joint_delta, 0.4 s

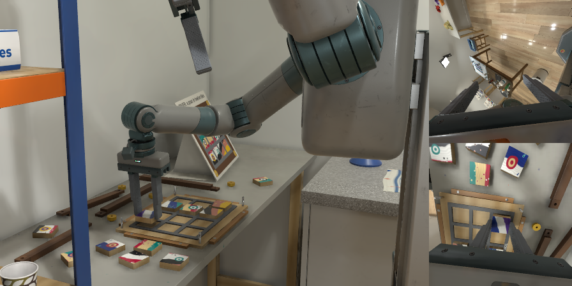R joints 47 33 -61 104 54 -105 157, 549 -206 45, -2 -11 -99, 99 -15 0, 49. L joints 157 16 -134 132 150 -99 75, 273 262 519, -41 65 -64, -1 -70 -71, 128. Torso joints 875. Base. Camera 35 999 539, 26 -94 -23, -96 -27 1

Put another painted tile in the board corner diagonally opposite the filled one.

R496502499496496507496490 B500500500
